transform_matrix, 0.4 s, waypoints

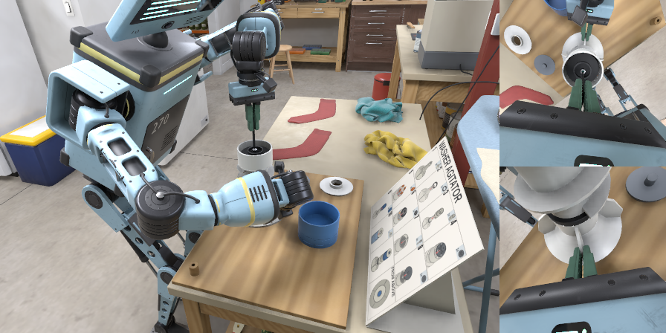R 472 -126 820, -46 48 -75, 72 69 0, 5. L 417 -67 1053, 0 0 -100, -80 -60 0, 6. Camera 698 -890 1443, -29 81 -51, 95 31 -5
right matrix: -0.512 0.724 -0.461 0.472 0.541 0.689 0.481 -0.126 0.667 -0.003 -0.745 0.820; gripper: 0.005
left matrix: 0.605 -0.796 0.000 0.417 -0.796 -0.605 0.000 -0.067 0.000 0.000 -1.000 1.053; gripper: 0.006

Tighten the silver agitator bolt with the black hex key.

right matrix: -0.515 0.720 -0.465 0.471 0.538 0.694 0.479 -0.126 0.668 -0.004 -0.744 0.820; gripper: 0.000
left matrix: 1.000 0.015 0.007 0.416 0.015 -1.000 -0.004 -0.069 0.007 0.004 -1.000 1.054; gripper: 0.000
